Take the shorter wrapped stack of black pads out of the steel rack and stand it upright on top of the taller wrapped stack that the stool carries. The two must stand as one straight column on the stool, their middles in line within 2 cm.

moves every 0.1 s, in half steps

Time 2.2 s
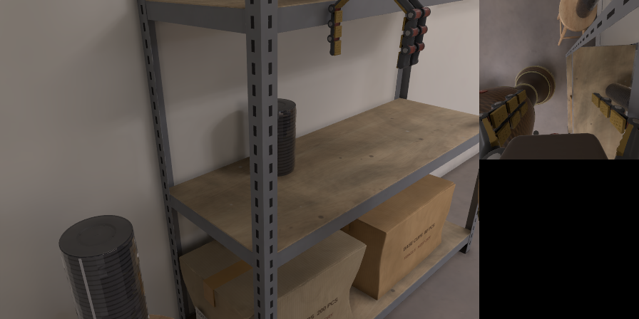C525 R557540433501600500436500577132e617388412

R503496499
R516498496501504505500
R537500489504510516500
R547506486507516525500
R543514486509518528500
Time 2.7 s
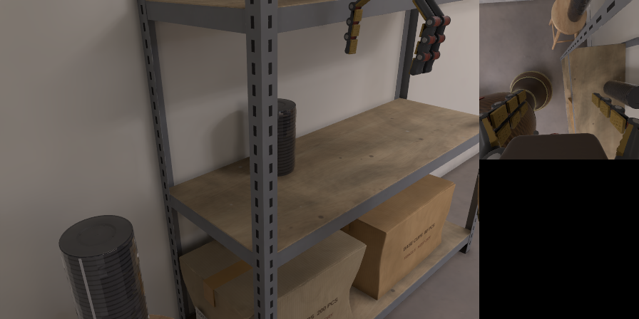C525 R564542431488599504443490582132e626387409

R530524488506520529500
R515528490504520530500
R506530494504518530500
R498530496502518529500e485516503
R492528498501520531500e470522508
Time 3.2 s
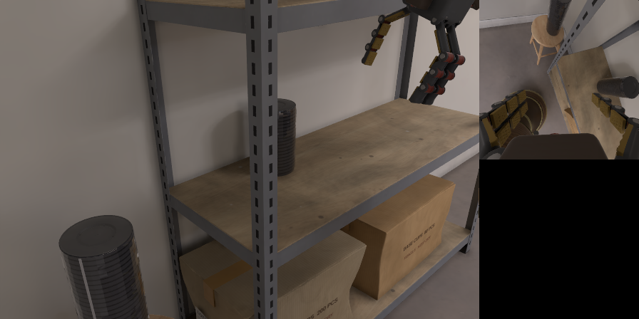C525 R566550429464592513465474590132e630389408

R485526498500518532500
R485522503498518531500
R480516507498518531500
R478510510498516531500
R476504514497516533500
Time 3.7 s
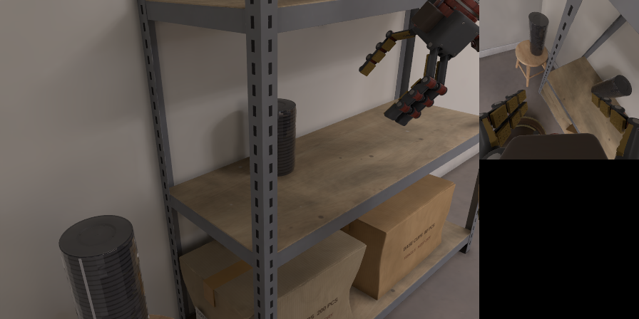C525 R561555430442579520489468594132e622398410

R474496517497516533500
R474492522497516533500
R473488526497516533500
R472486532496518530500
R470484540496518530500
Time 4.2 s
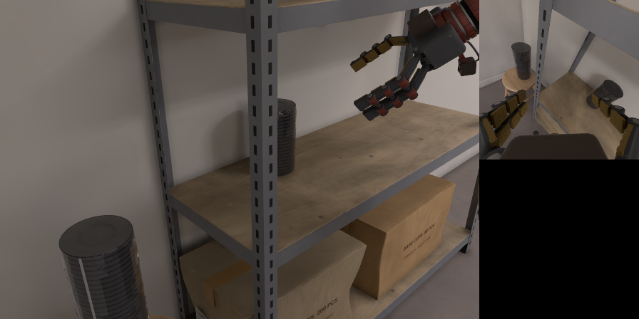C525 R553553437425560529513472595132e617407413

R467486545495518529500
R466490547494518527500
R465494544492516521500
R477498533494512515500
Re497516501
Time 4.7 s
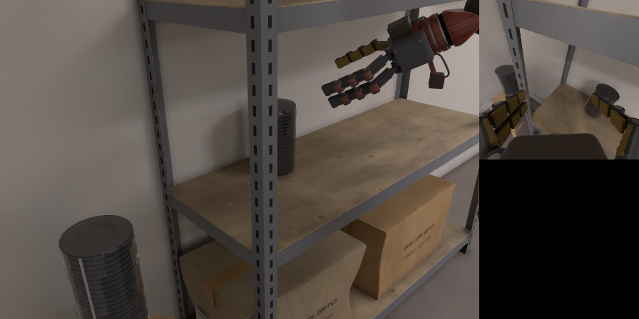C525 R545552448419547536531481593132e611416418

hold
hold
R503498499
hold
hold
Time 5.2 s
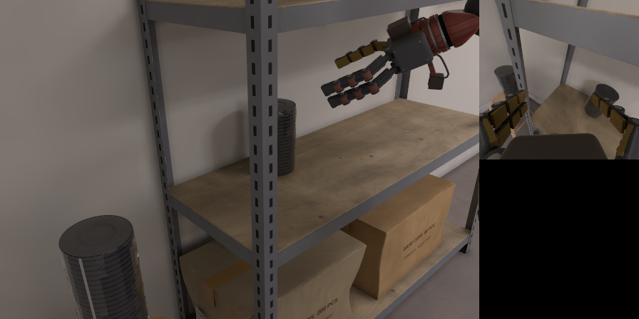C525 R545552448419547536531481593132e611416418

R502496501
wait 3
R504498500
R504506500e504510498
R503514499e501520498
R503524499e501528498
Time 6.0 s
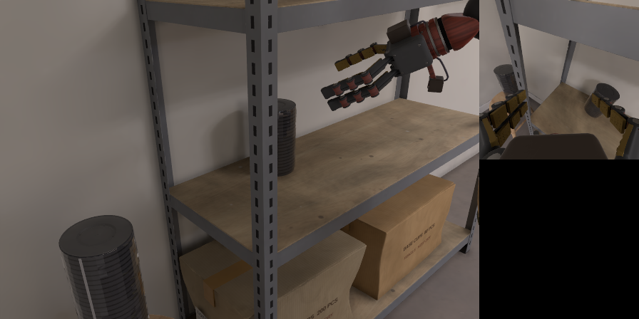C525 R545554448419547536531481593132e612418418

R502530501e501534498
R503540499e503544499
R503544499e500550500
R503552499e495556501
R502552501e494556503
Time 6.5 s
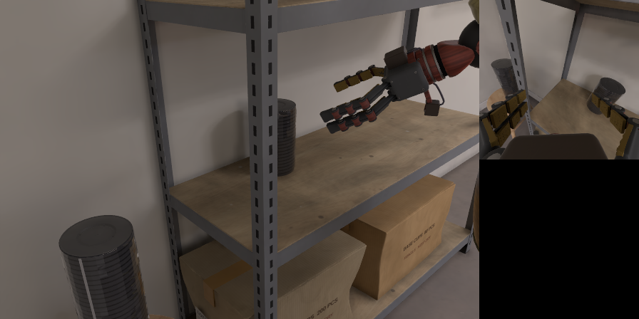C525 R545565448419547536531481593132e611430418

R502548501e495552501
R502542501e500546500
R503540499e501544498
R503540499e500544500
R503542499e497546501
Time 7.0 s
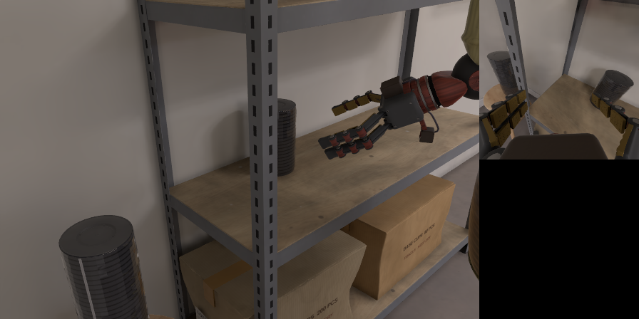C525 R545579448419547536531481593132e611443418

R503540499e500544500
R503540499e500544500
R503538499e500542500
R503536499e500540500
R502534501e500538500
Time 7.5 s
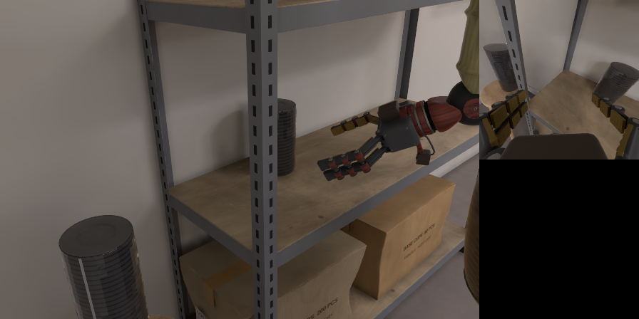C525 R545589448419547536531481593132e611454418

R502536501e500540500
R503536499e501540498
R503536499e500540500
R503534499e500538500
R503534499e500538500
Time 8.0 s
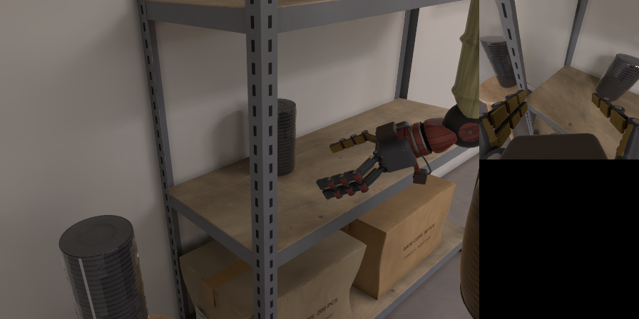C525 R545601448419547536531481593132e611465418

R503534499e500538500
R502532501e500536500
R502532501e499536502
R502528501e500534500
R503528499e500532500
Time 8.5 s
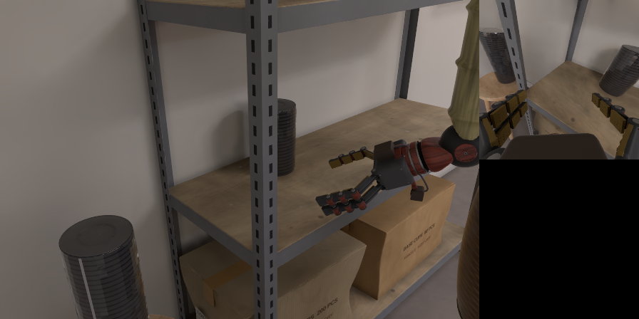C525 R545609448419547536531481593132e611474418

R503528499e500532500
R503528499e500532500
R502526501e500530500
R502524501e501530498
R502524501e503528499
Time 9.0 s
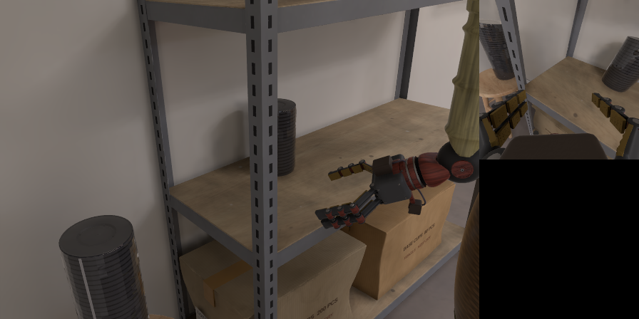C525 R545618448419547536531481593132e611482418

R503518499e505524496
R503510499e507516495
Re504506498
hold
R500498500e497502501
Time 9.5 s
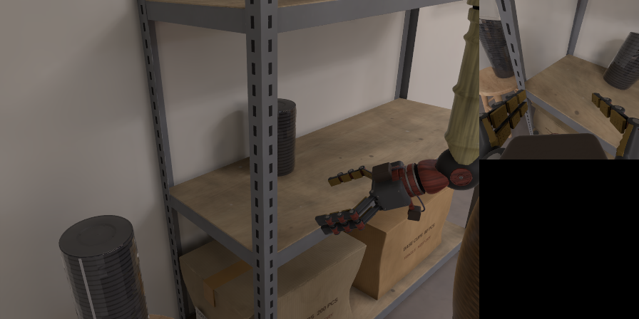C525 R545621448419547536531481593132e612485418

hold
hold
R513466517507506508500
R523436536514512515500
R520422553516518521500
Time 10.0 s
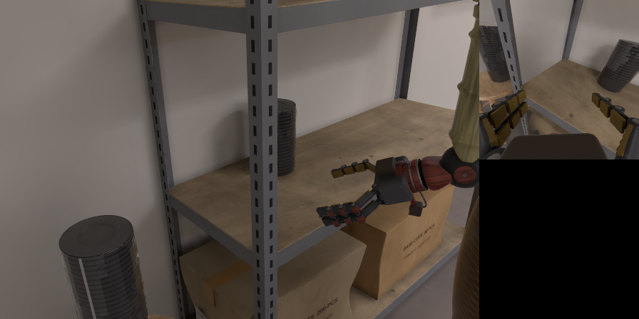C525 R547615451419541541536478591132e616483417

R510426563516522525500
R498438571515522527500
R493452577514522529500
R491468580512522528500
R490484585509522528500e450550543
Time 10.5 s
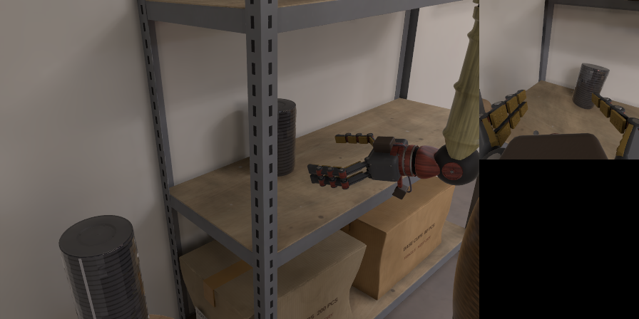C525 R547602468421518559555478581132e616487420

R492504590506522529500
R491522596503522527500
R488528597502520524500
R486530596498518520500
R482528596495514513500e460548558
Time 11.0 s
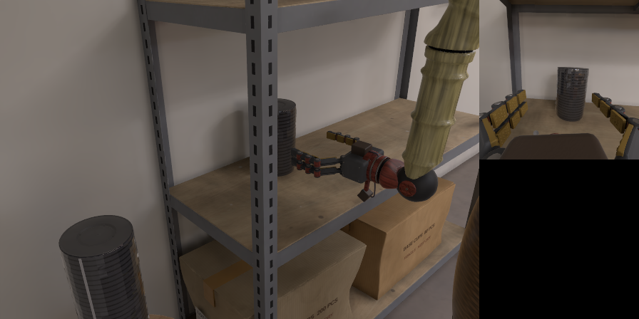C525 R543606495432498574574492567132e605505433

R478522594492512509500e462526559
R477514584490510506500e477514544
R480506567490506501500e492506526
R488498537
hold
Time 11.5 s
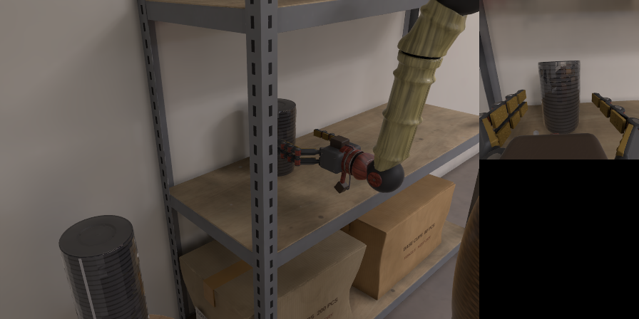C525 R537610514438499578578500562132e600509443

R502498501
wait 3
R503496499
hold
R503496499
hold
hold
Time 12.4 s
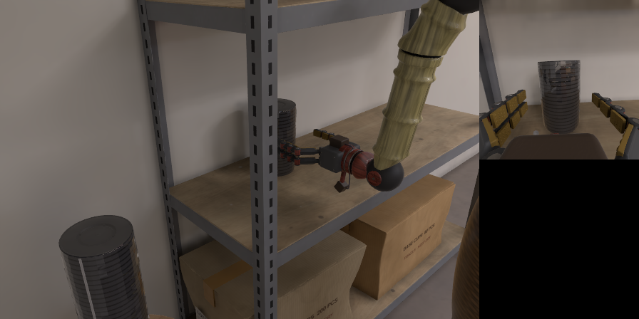C525 R537610514438500578578500562132e600509443

R489504519499502502500
R475512539
R467514550
R464508551
R462500550
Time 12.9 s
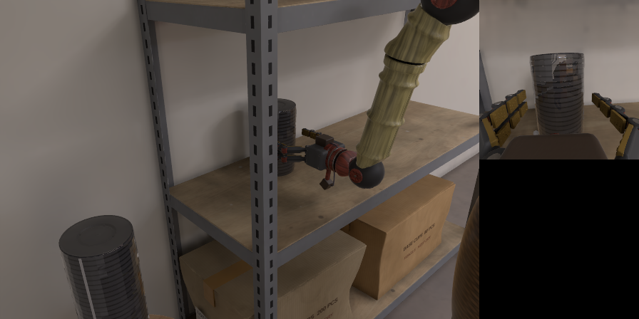C525 R529613526439499579579500561132e597514448

R462498550
R465496549
R467496545
R473496535
R482496524
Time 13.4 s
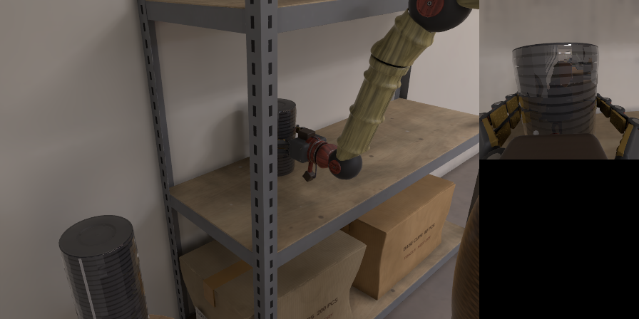C525 R520614537439500579579500561132e594518453

R493494512
R500496504
hold
R501496498500500500460
R501498498500500500460
R503498499500500500460
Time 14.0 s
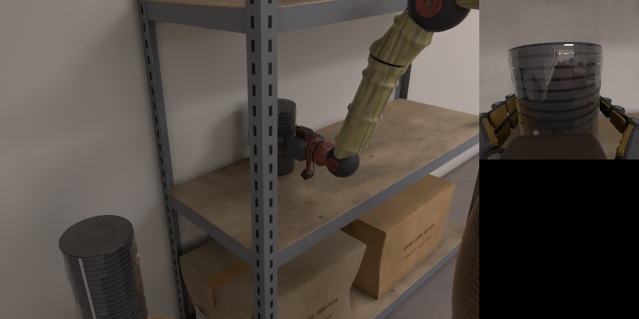C525 R519613538438500579579500562132e594518454

hold
hold
R502496501500500500460
R502496501500500500460
R503496499500500500490
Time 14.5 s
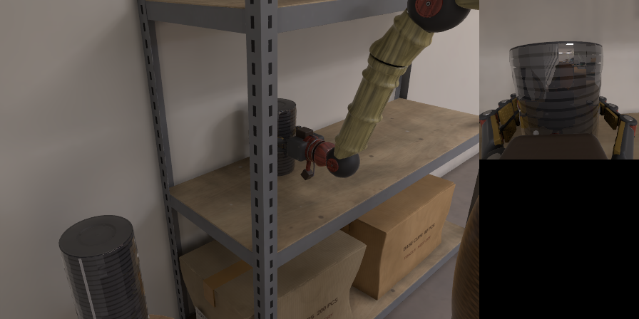C525 R520613538438500579579500562122e594518454

R501496498500500500490
R501496498500500500490
R503494499
R504488498
R506480494
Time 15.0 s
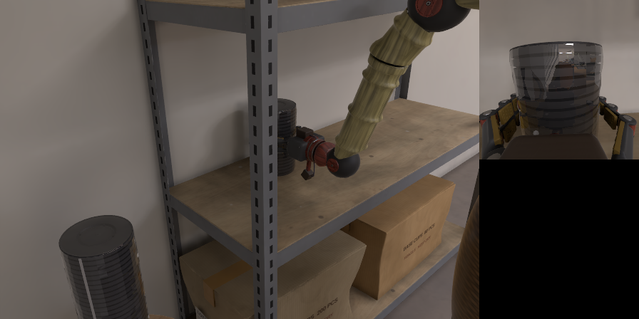C525 R520613538438500579579500562121e594518454

R512472486
R519474479
R513482485
R505490496
hold
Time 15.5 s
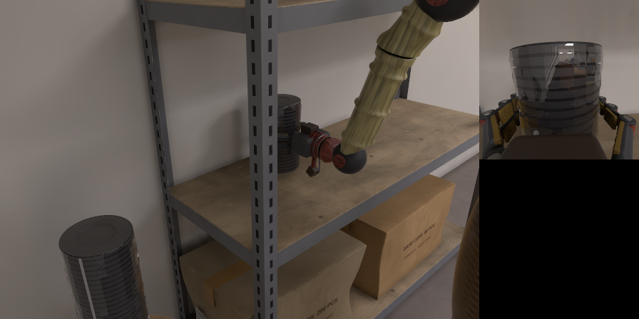C525 R522609534438500579579500562121e596513451

hold
R503494499
hold
R503494499
R503492499
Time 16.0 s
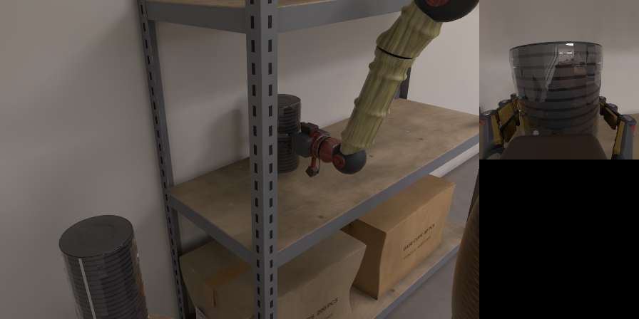C525 R522609534438500579579500562121e596513451

hold
hold
hold
R511482460499498502500
R519470419499496502500
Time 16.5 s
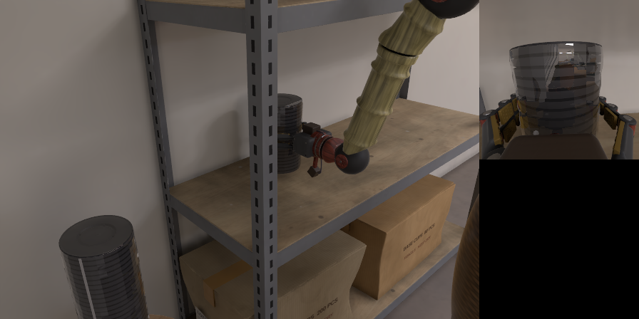C525 R524607529438500578578501562121e597511449

R528464396502496501500
R529466394502494501500
R529470394502494501500
R529470394502494501500
R532472393500494500500
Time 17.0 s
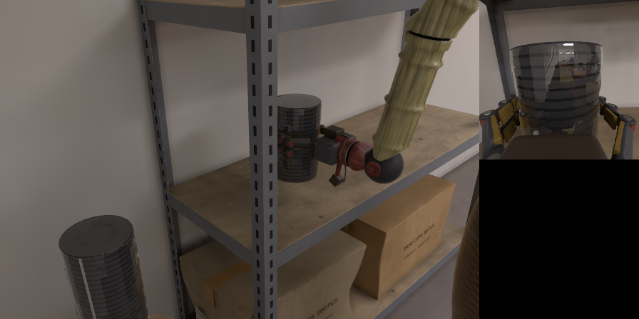C525 R531600501434500575575500566121e601500434

R532470393
R532470393502496501500
R530470392502494501500
R525470392502492501500
R524468391501494503500
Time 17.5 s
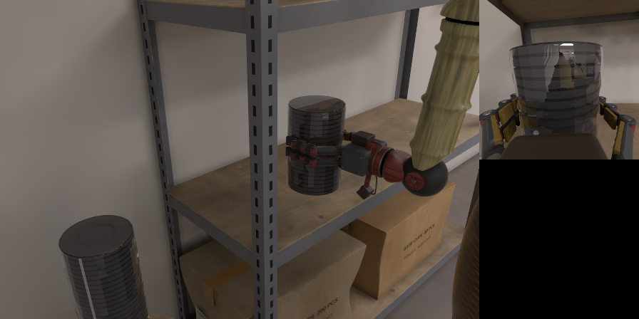C525 R538593475431500572572500569121e605491418

R519468391499494502500
R515466391500492500500
R509466392502492501500
R503466391502492501500
R494464390500492500500
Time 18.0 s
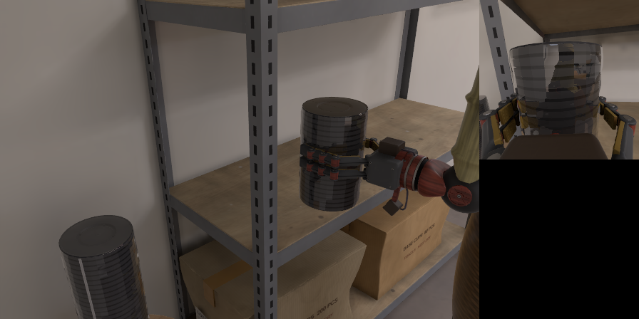C525 R540584443426500567567500574121e612483400

R487464391500492500500
R476464394500492500500
R465462397500492500500
R452460403499490502500
R442462409500490500500
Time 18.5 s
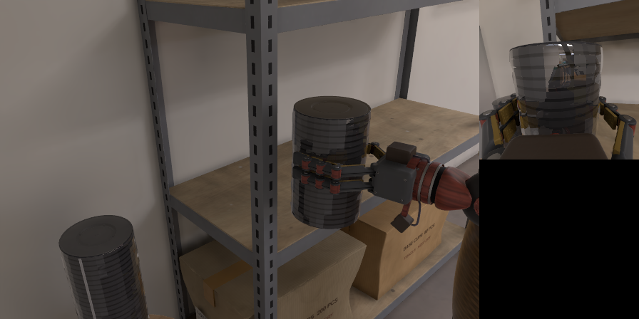C525 R533576418422500563563501578121e617477387

R429462420500490500500
R418460430500488500500
R409462445500488500500
R403464456500488500500
R396468468500490500500
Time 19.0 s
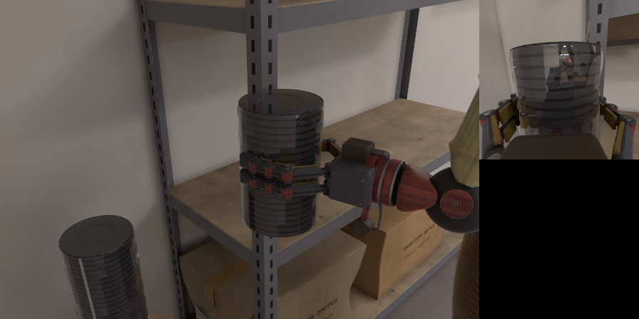C525 R507567400417499555555500583121e612476383

R393470477500490500500
R392472486498488499500
R390476494498488499500
R390480499500490500500
R390486503500490500500
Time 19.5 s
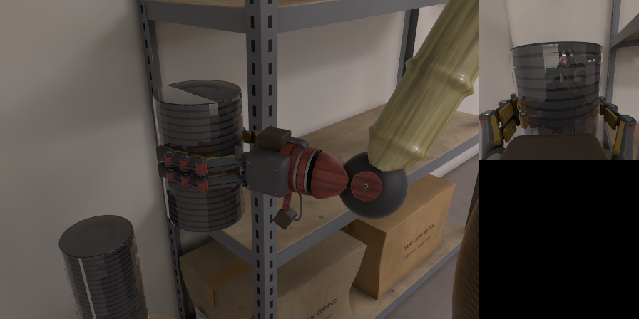C525 R481562397413499550550500587121e600479384

R389490505500490500500
R391494509500490500500
R392500511498490499500
R392506511498490499500
R396512512500490500500
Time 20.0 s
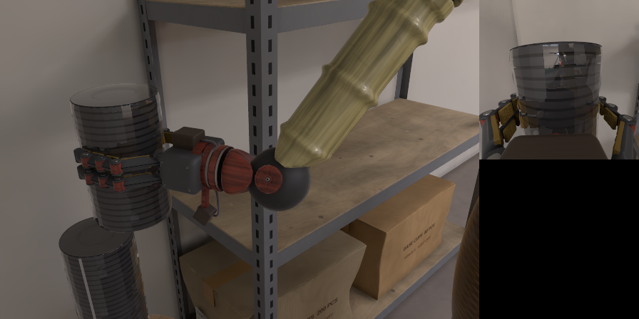C525 R450563400410500543543500590121e584487386

R403516511500490500500
R422518508500492500500
R442514508500494500500
R470506504
hold
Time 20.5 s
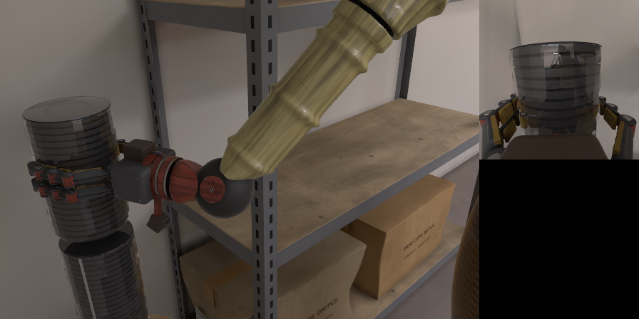C525 R431568402408499538538500592121e572497388

R504494500500498500500
hold
R502496501
hold
hold
R503496499
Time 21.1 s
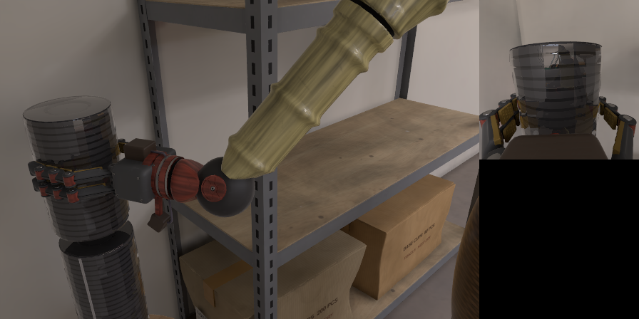C525 R431568402407499538538500593121e572497389

R502500501
R502504501
R502506501
R504506500
R504506500
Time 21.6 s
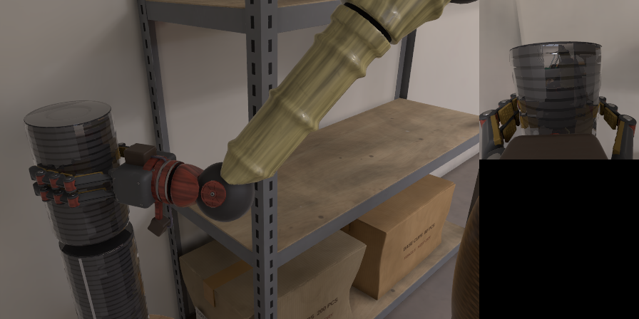C525 R431571402407499538538500593121e571499388

R503506499
R503506499
R503506499
R503504499
R502502501
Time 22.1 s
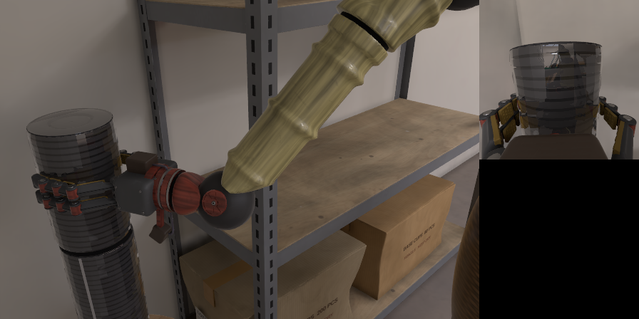C525 R431574402407499538538500593121e570501388

R502502501
R503502502
R504500500
R503500499
R503500499
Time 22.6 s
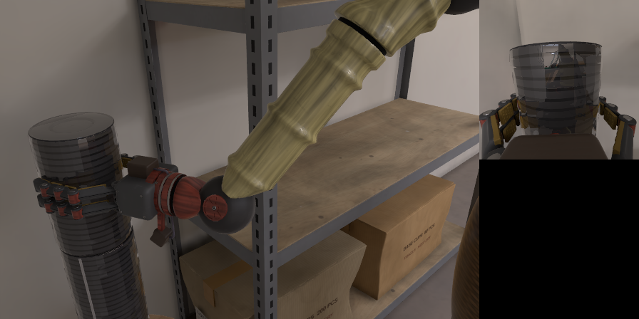C525 R431576402407499538538500593121e569502388

R503500499
R503502499
R503494499
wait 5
R502496501500500500510
hold
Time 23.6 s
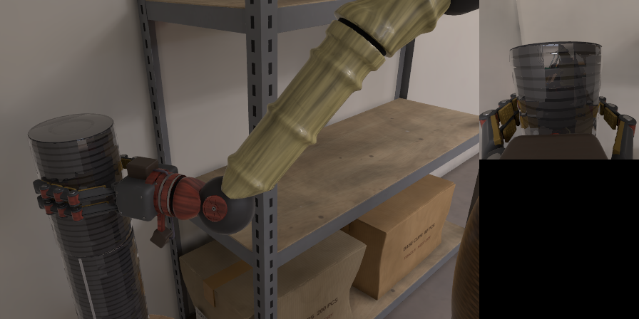C525 R431576402407500538538500593121e569502388

hold
hold
hold
hold
R505496499
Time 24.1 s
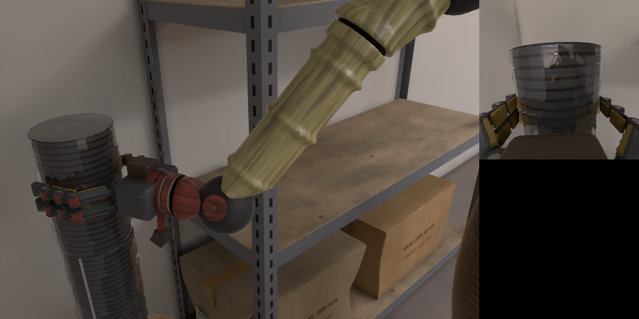C525 R431576402407500538538500593131e569502388

R518496492
R539496485
R559496478
R573494473
R581496468
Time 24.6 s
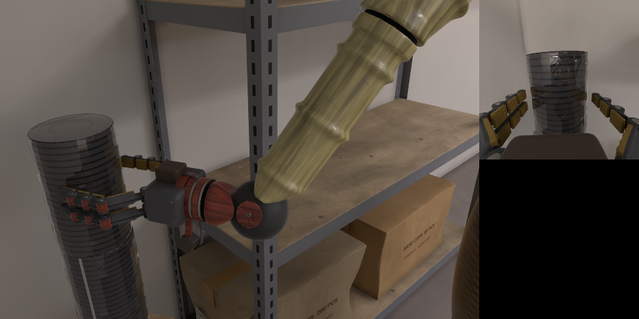C525 R444576397407500537537500593131e575497386

R582496466
R582498466
R581498468
R574498471
R565496475
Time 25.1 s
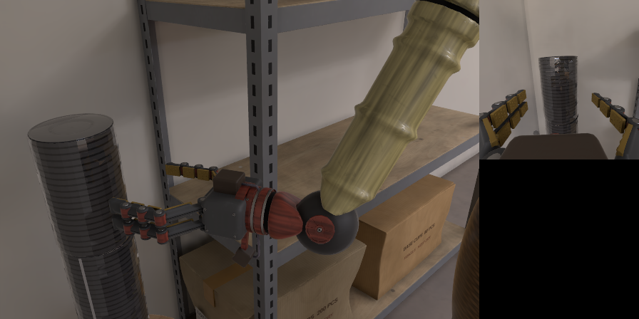C525 R464576388407500537537500593131e585491382

R541496485
R517498494
R503498499
hold
hold
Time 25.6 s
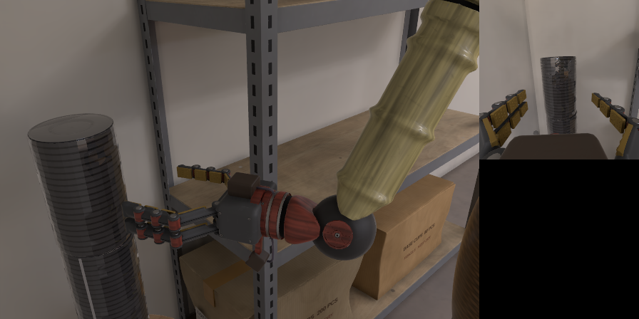C525 R468576387407500538538500593131e588489380

hold
hold
hold
hold
hold
